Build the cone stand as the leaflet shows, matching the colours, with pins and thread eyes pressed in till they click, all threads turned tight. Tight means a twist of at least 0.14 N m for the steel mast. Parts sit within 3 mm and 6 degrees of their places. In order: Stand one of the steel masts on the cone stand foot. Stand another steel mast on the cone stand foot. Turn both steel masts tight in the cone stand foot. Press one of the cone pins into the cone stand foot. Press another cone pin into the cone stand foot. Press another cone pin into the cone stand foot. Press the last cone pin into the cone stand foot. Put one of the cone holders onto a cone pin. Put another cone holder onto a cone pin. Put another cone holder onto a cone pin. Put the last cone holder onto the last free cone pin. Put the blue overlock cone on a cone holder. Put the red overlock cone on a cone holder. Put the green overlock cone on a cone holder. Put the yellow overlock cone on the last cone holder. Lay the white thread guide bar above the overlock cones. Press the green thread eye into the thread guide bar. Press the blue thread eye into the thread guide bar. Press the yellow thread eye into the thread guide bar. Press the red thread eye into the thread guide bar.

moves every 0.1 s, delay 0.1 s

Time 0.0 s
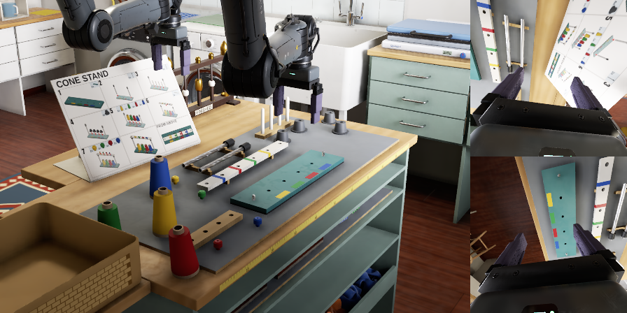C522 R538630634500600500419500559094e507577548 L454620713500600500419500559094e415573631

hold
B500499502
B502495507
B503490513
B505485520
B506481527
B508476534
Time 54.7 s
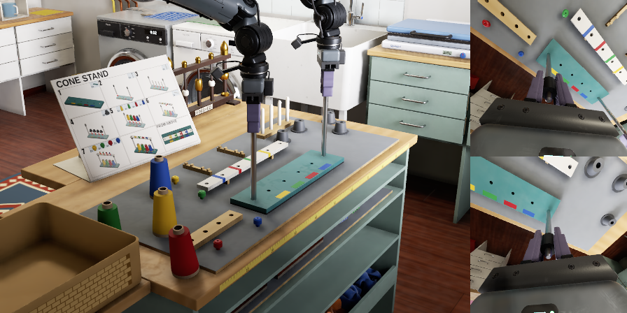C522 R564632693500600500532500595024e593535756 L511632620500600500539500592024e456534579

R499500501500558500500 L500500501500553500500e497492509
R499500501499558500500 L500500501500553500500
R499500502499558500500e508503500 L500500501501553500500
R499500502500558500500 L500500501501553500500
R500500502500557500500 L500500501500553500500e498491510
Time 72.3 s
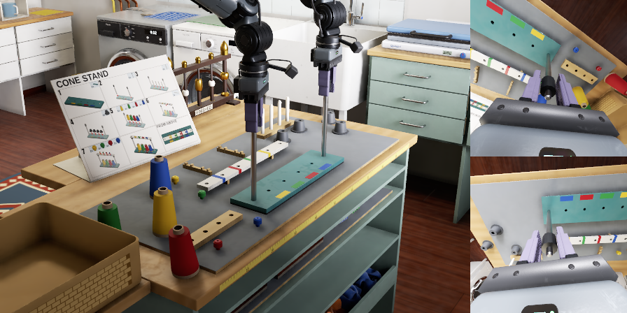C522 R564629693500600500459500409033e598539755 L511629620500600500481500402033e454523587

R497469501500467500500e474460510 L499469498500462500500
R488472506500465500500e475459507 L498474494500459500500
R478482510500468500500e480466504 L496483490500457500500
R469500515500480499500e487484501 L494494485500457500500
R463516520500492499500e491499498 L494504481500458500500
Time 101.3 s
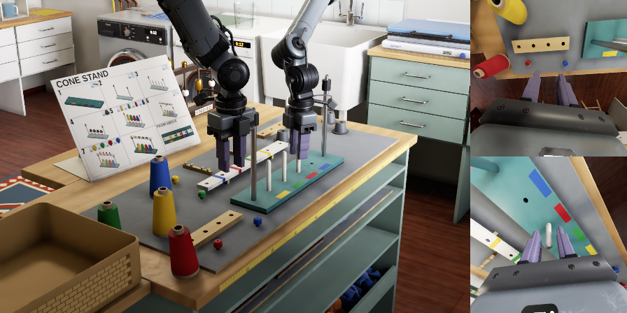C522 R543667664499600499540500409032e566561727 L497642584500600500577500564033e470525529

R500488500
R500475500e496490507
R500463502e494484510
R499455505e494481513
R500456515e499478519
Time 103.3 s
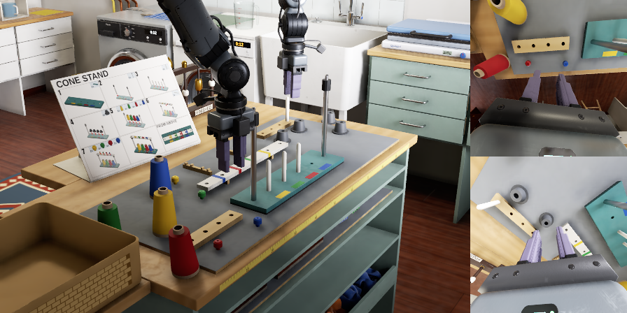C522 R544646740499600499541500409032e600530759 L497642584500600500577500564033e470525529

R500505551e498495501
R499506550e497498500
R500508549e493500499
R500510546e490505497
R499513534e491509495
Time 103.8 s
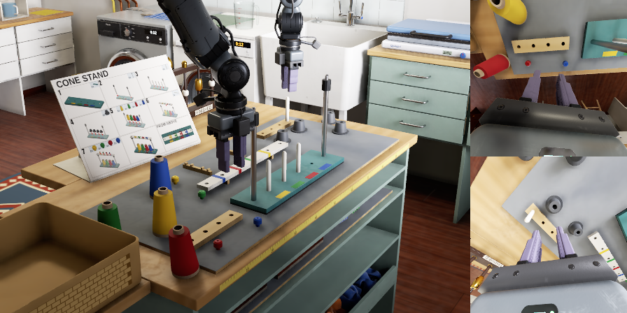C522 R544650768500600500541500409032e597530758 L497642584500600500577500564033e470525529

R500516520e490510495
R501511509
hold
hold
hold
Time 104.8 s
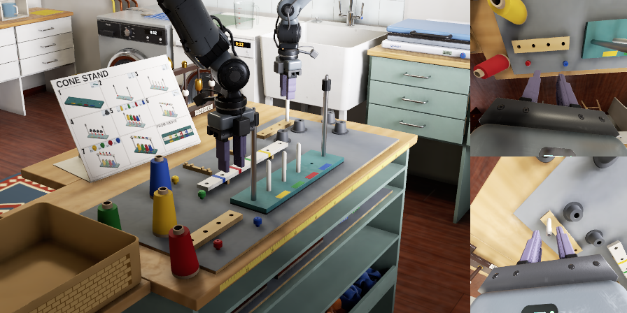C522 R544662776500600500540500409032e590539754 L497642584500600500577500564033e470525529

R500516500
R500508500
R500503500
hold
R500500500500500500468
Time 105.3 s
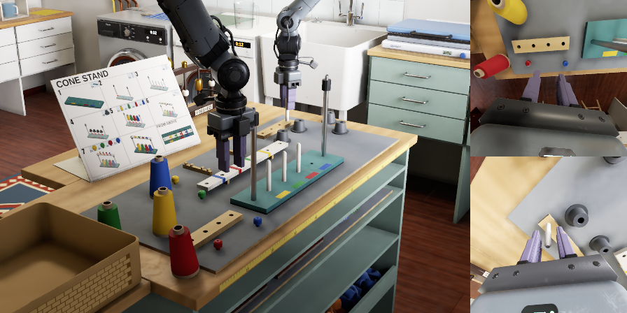C522 R544668775500600500540500409032e588543752 L497642584500600500577500564033e470525529

hold
hold
hold
hold
hold
hold
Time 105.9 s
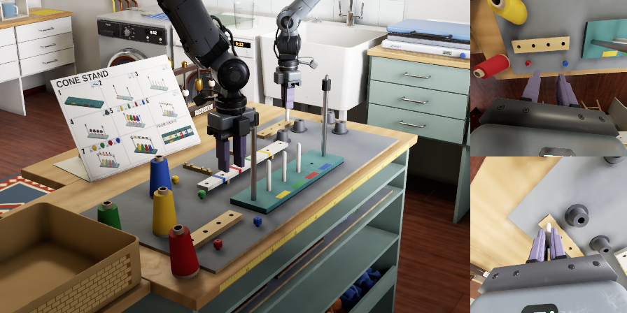C522 R544668775500600500540500409011e588542752 L497642584500600500577500564033e470525529

hold
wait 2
R500487498
R499474494
R498468481
R497469467e517477511
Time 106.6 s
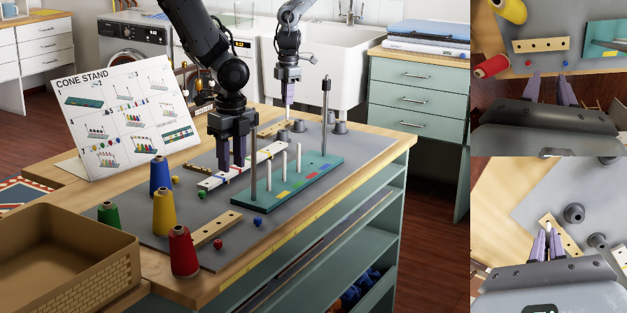C522 R544661773500600500540500408011e594536756 L497642584500600500577500564033e470525529

R496475456e511483508
R496483452e506492504
R496488449e501497501
R495488449
R496489449
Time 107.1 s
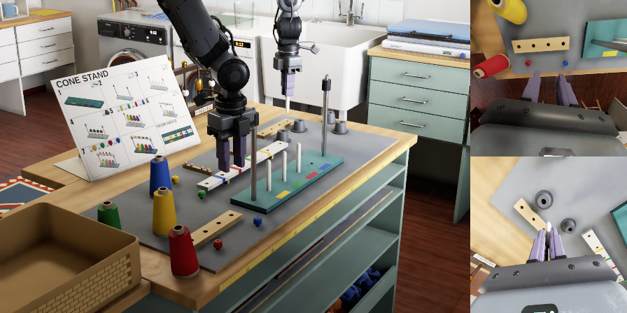C522 R542649748500600500540500409011e597531758 L497642584500600500577500564033e470525529

R498490449
R502489449
R504488449e489503497
R509489449e488504496
R511489450e488506495
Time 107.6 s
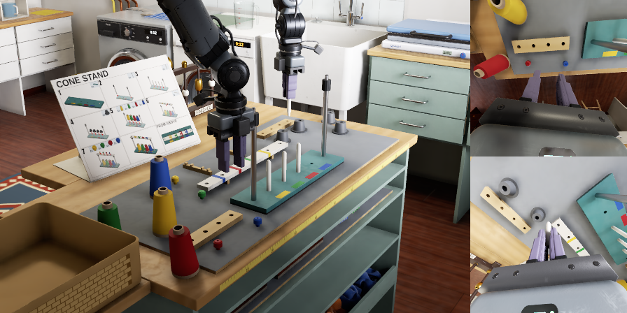C522 R542643720500600500540500409011e592533756 L497642584500600500577500564033e470525529

R514489450e486508494
R515490451e483510492
R516491451e480512489
R515495452e476515485
R514511457e478522481
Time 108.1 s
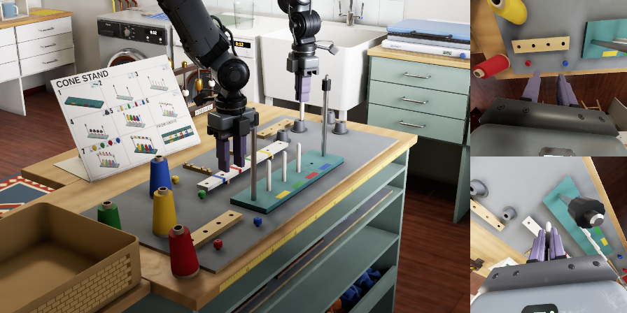C522 R550637693500600500540500409011e582539751 L497642584500600500577500564033e470525529

R512527463e484528479
R507539477e495528482
R503545490e503524487
R501540499e506518491
R500529500e505512494
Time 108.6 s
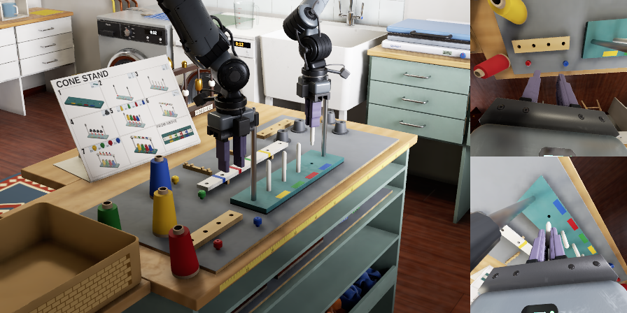C522 R554655679500600500540500409011e578553742 L497642584500600500577500564033e470525529

R499515501e502506497
R500505501e501501500
hold
hold
R501503500
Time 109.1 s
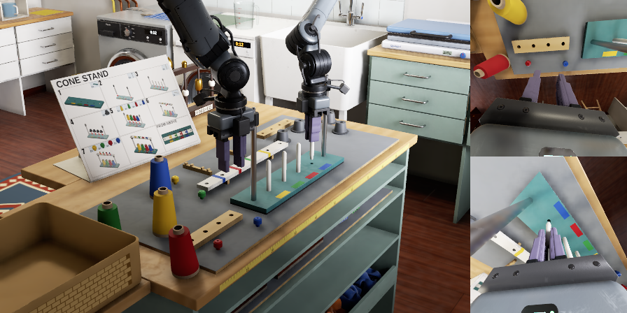C522 R554661679500600500541500409011e579555741 L497642584500600500577500564033e470525529

R501506500500501501500
R501508500
R501509500499500501500
R500508499
R500507500
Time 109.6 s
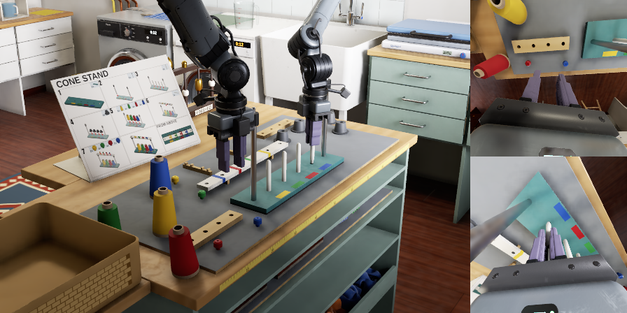C522 R554665679498600499540500408011e581556740 L497642584500600500577500564033e470525529

R500509500
R500510500
R500512500
R501513500
R501510500
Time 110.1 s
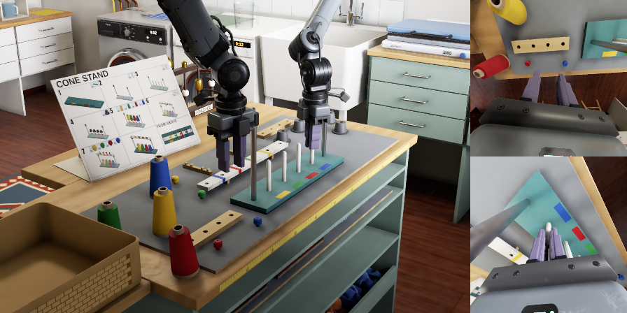C522 R554667679499600499540500408011e581557740 L497642584500600500577500564033e470525529

hold
R501506500
R501502500
R501501500
hold
hold
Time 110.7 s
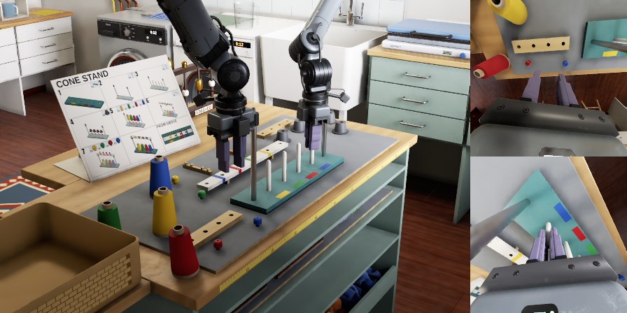C522 R554667679498600499540500408011e581557740 L497642584500600500577500564033e470525529

R501501500500500500521
hold
hold
hold
R500500500
hold
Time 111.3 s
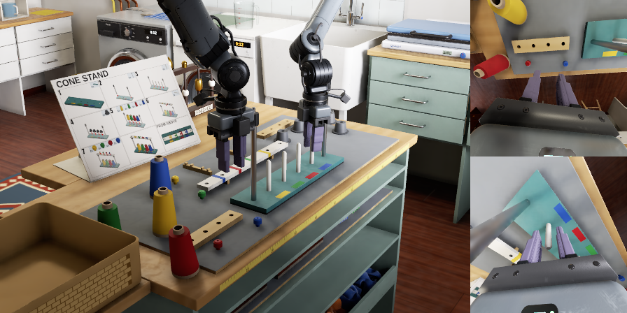C522 R554667679498600499540500408032e581557740 L497642584500600500577500564033e470525529

R500497500
R500486500e497493504
R500473500e496488507
R500459501e497483511
R500450501e495479512
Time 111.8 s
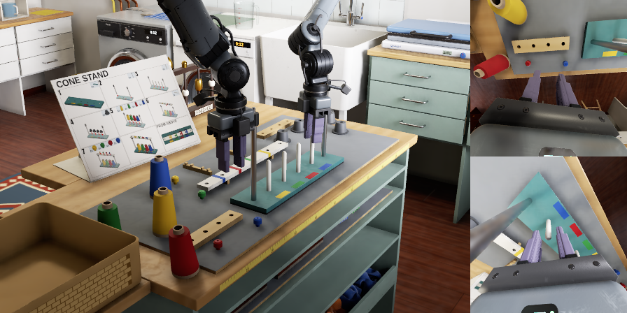C522 R554656679498600499540500408032e580552743 L497642584500600500577500564033e470525529

R496448505501499500500
R491453511501497500524
R483474524500493499500
R475499536500489499500
R472517541500488499500
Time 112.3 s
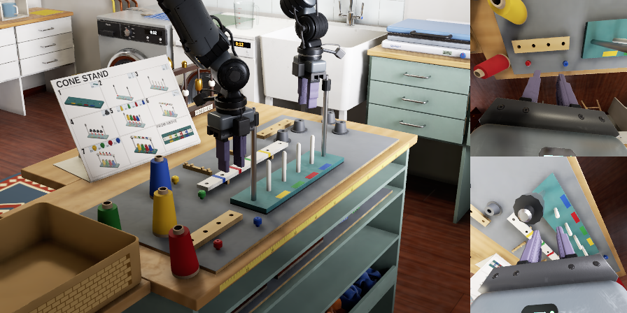C522 R547639689498600499549500413032e580540750 L497642584500600500577500564033e470525529

R475526540500488499500e504495504
R480529541501488500500e504497503
R484530544501488501500e505499502
R490530545500488500500
R495529545500488500500
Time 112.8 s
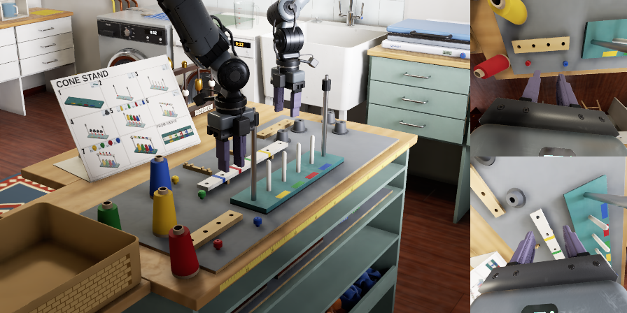C522 R537654713500600499568500426056e583539751 L497642584500600500577500564033e470525529

R499528546501489500500
R501528545501489500500
R501523536500491500500
R501516526500493500500
R500508514
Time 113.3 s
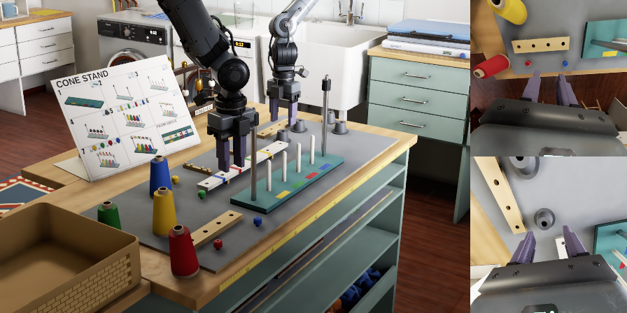C522 R537668735500600500580500441056e584542751 L497642584500600500577500564033e470525529

hold
hold
hold
R500510500e495504496
R500521499e491511491
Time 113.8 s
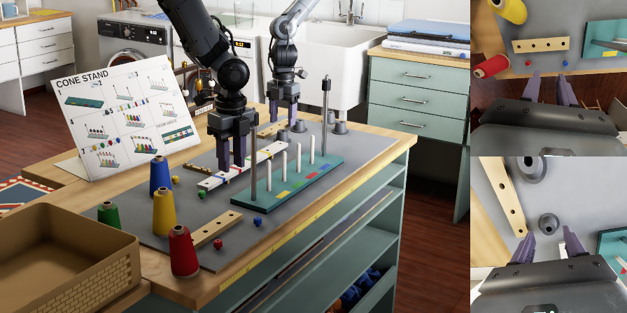C522 R537670735500600500580500441056e583543750 L497642584500600500577500564033e470525529

R500524498
R500520499
R500512501
R500504500
hold
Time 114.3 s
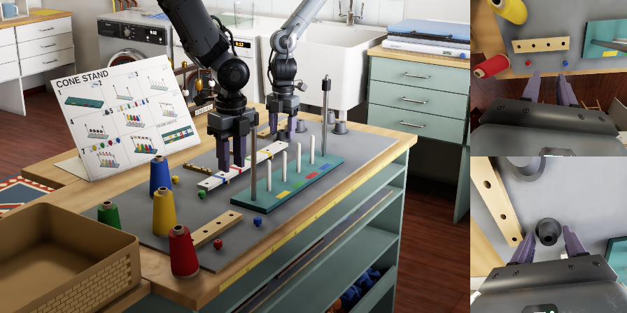C522 R537678735500600500580500441056e580548746 L497642584500600500577500564033e470525529

R501499500500499501477
hold
R500500500500500500500
hold
hold
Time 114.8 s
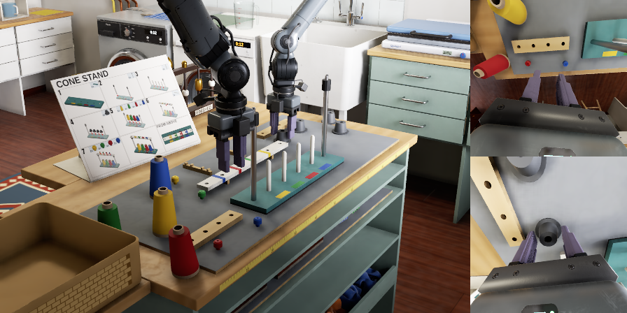C522 R537678735499600500581500441037e581548746 L497642584500600500577500564033e470525529

hold
hold
R500500500500500500495
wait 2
R500488499
R499474496
R494466487
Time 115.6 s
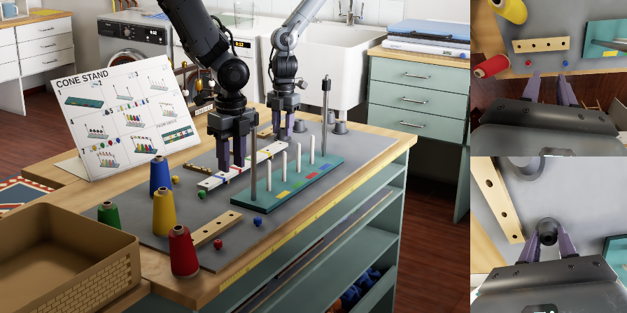C522 R537673734499600500581501441036e582545749 L497642584500600500577500564033e470525529

R490465473
R486472461e486491499
R484481456e478497492
R483488452
R483490451
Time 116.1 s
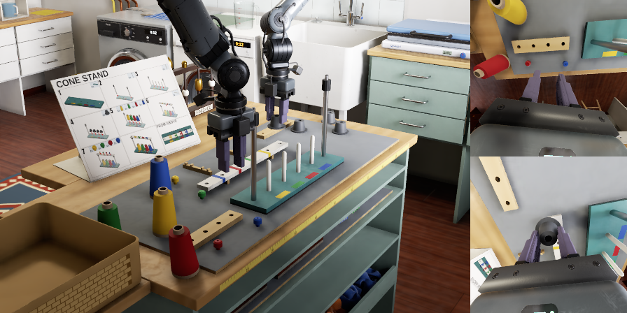C522 R529659711499600500581500441036e575541747 L497642584500600500577500564033e470525529

R484491451
R484491450
R486492450e471507476
R489492450
R493491450
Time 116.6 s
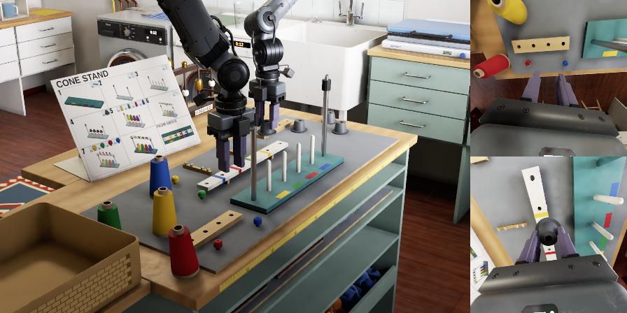C522 R521654683499600500581500441036e561546735 L497642584500600500577500564033e470525529

R497491449
R499491448
R501491448e478507468
R502491449
R503491449
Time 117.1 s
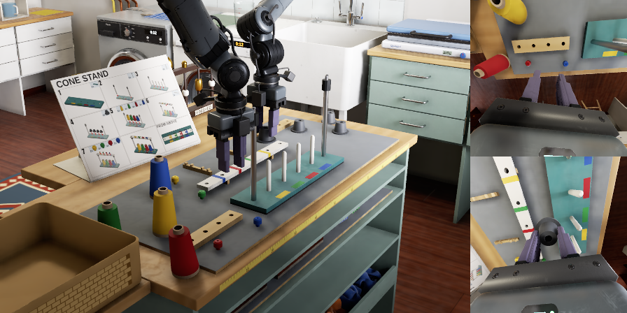C522 R520649657499600500581501441036e549550719 L497642584500600500577500564033e470525529

R503493449
R502497451
R501504463
R501509477
R501508490
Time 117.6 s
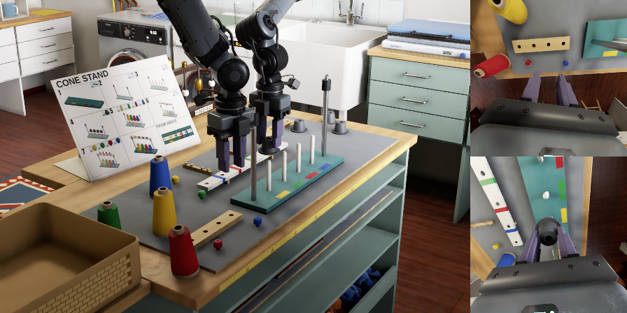C522 R521649635500600500581500441036e543555701 L497642584500600500577500564033e470525529

R500503497
hold
hold
hold
hold
R500505500
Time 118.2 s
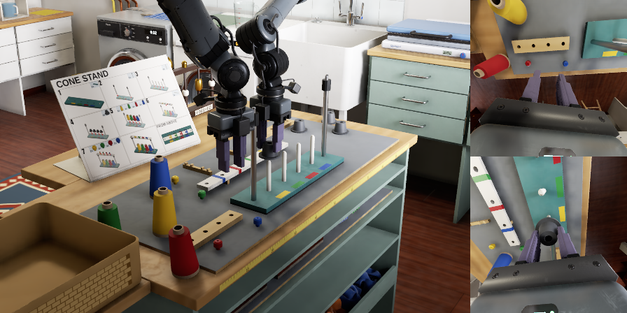C522 R521650634499600500581500441036e543556700 L497642584500600500577500564033e470525529

R500510499
R500514499
R499517499
R500523500e503506494
R500529500e504508492
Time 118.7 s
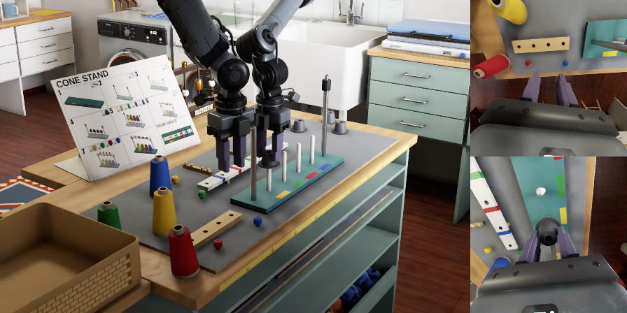C522 R521659634500600500581500441036e545559697 L497642584500600500577500564033e470525529

R500531500e506510490
R500530500e507510489
R500525500
R500518500500500500515
R500509500e505507498
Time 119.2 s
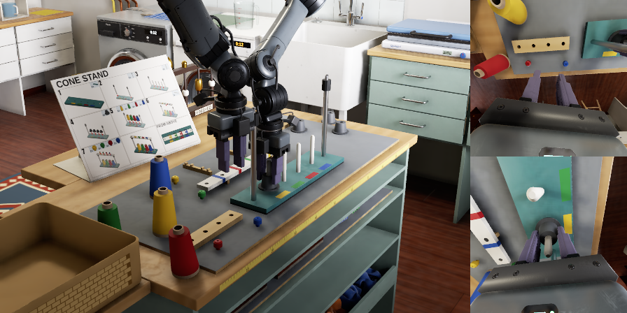C522 R521674634500600500581500441036e548564691 L497642584500600500577500564033e470525529

hold
hold
R500500500
hold
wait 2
R500488500
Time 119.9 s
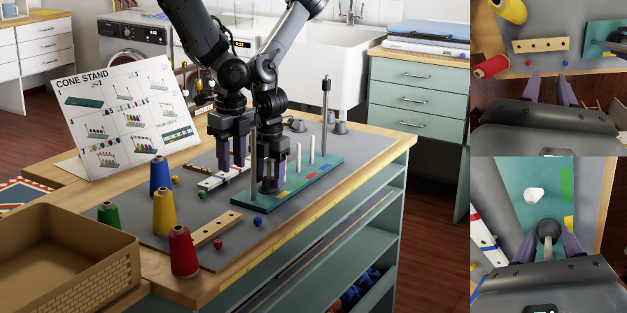C522 R521674634500600500581500441051e549565691 L497642584500600500577500564033e470525529

R500474501
R499462506
R499457512500500500505
R499464526e497482533
R500476540e503482539
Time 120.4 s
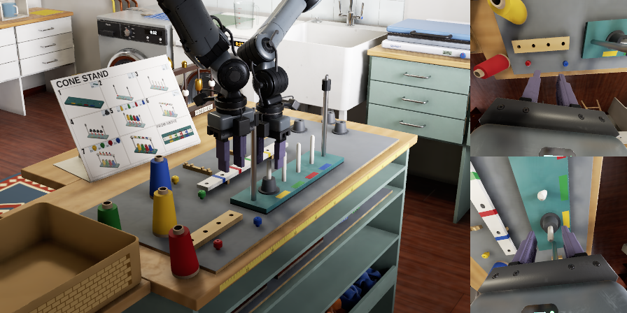C522 R521657638499600500581500441051e547558704 L497642584500600500577500564033e470525529

R500490549e510486541
R500500551e514489539
R501506551e517491537
R503507550e519491535
R505507551e521490533
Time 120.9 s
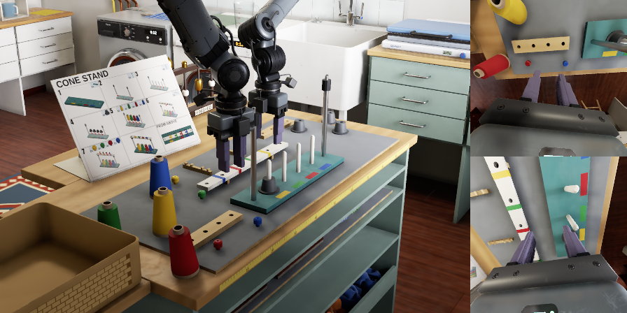C522 R522655667500600500581500441056e555552725 L497642584500600500577500564033e470525529

R508507550e524490532
R512508550e526491530
R515508549e527491529
R516507548e527490527
R517507548e528490524
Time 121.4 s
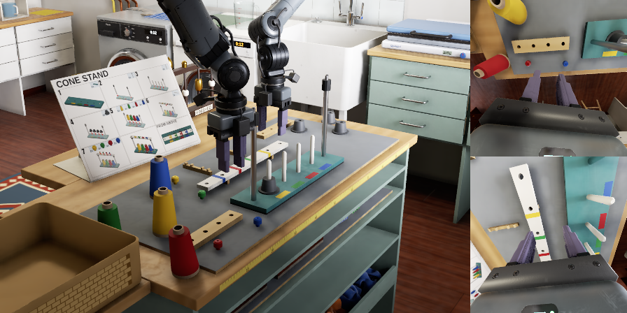C522 R528659692500600500581500441056e569546741 L497642584500600500577500564033e470525529

R517507549e528489522
R517507548e527490519
R517507548e526491516
R517507548e524491514
R518507548e522492512
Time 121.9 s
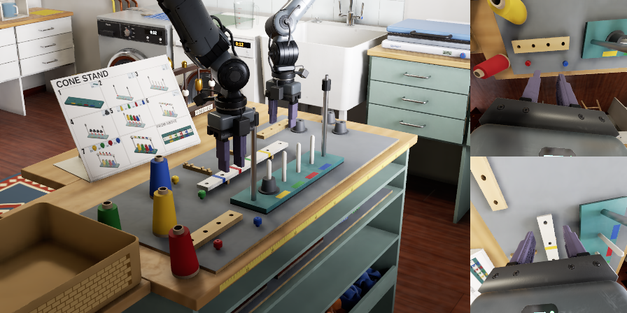C522 R538663721500600500581500441056e584541751 L497642584500600500577500564033e470525529

R518507548e520493510
R517507548
R517507548
R517507547
R517507545
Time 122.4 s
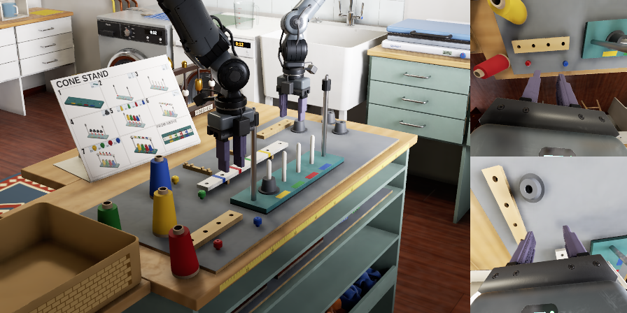C522 R547666745500600500581500441056e594538755 L497642584500600500577500564033e470525529

R513505537
R510504527
R505502513
hold
R499500500
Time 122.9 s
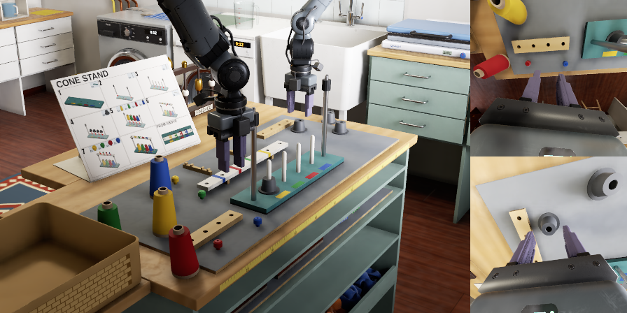C522 R553669760500600500581500441056e597538756 L497642584500600500577500564033e470525529

hold
R500502500
R500510500e493505497
R500518500e489511493
R499521499
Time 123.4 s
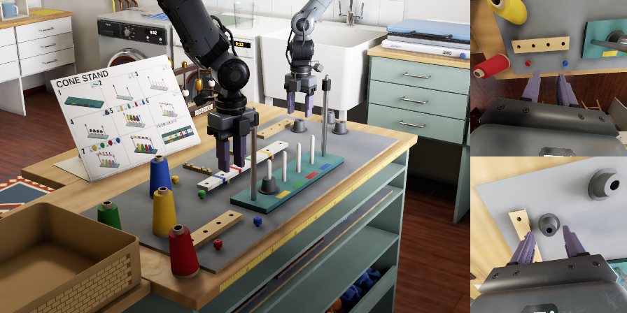C522 R553672760500600500581500441056e594540754 L497642584500600500577500564033e470525529

R500520499
R500512500
R500504501
hold
R500500500500500500477
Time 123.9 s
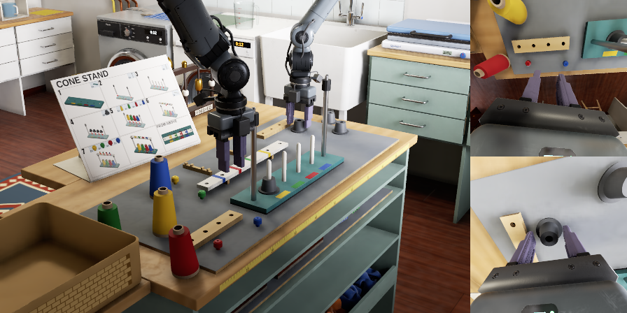C522 R553678760500600500581500441056e592545751 L497642584500600500577500564033e470525529

R500500499
hold
hold
hold
hold
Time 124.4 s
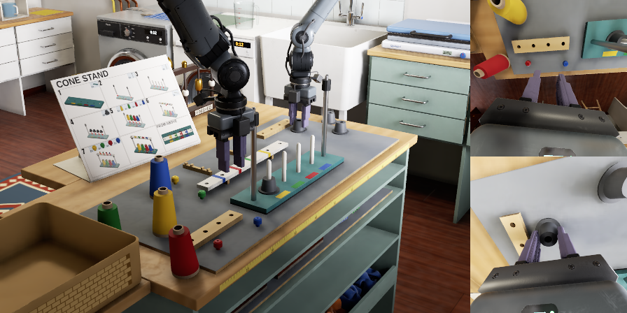C522 R553678760499600500581500441035e592545751 L497642584500600500577500564033e470525529

hold
R500500500500500500496
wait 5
R499489497
R497478491
R492474479
R487476465
R484482456e491492502
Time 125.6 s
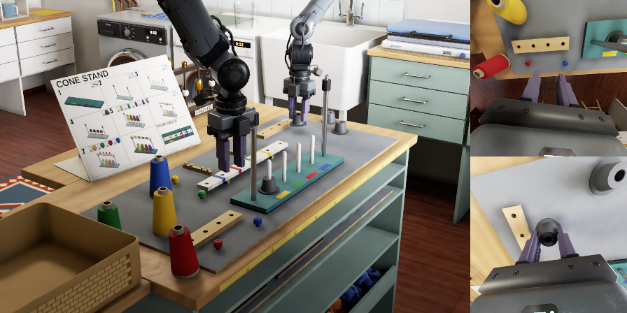C522 R550669753499600500581501441035e595539755 L497642584500600500577500564033e470525529

R483487454
R482489454
R483489454
R483490453
R484490453e476505490
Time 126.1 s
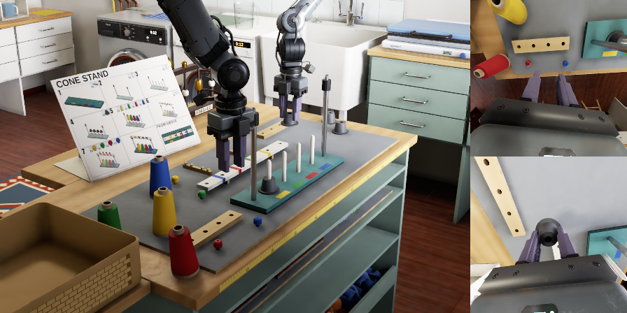C522 R541662728499600500581501441035e586540752 L497642584500600500577500564033e470525529

R485490452
R487489453
R490489452
R493490451
R496490451e475508482
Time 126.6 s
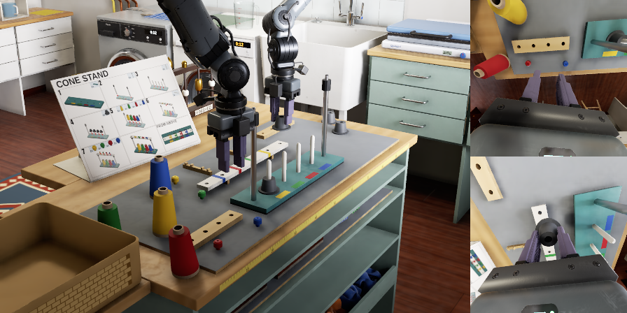C522 R533656701499600500581500441035e574544745 L497642584500600500577500564033e470525529

R497489451e474507480
R498489451
R500490450
R501490450500500499500
R500490451
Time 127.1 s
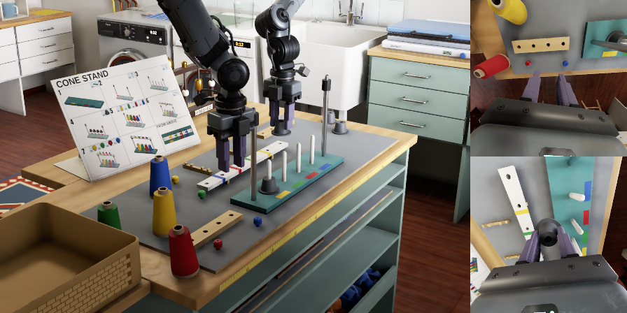C522 R532650674500600500581500441035e560549733 L497642584500600500577500564033e470525529

R500492451e475509466
R500496454
R500503464
R500509477
R500507490
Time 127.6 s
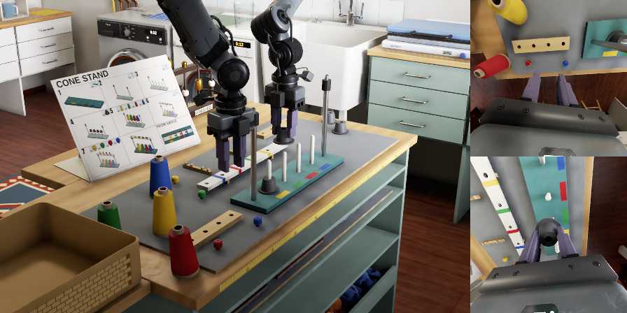C522 R532649651500600500581500441035e551555716 L497642584500600500577500564033e470525529

hold
hold
hold
hold
hold
R500505501
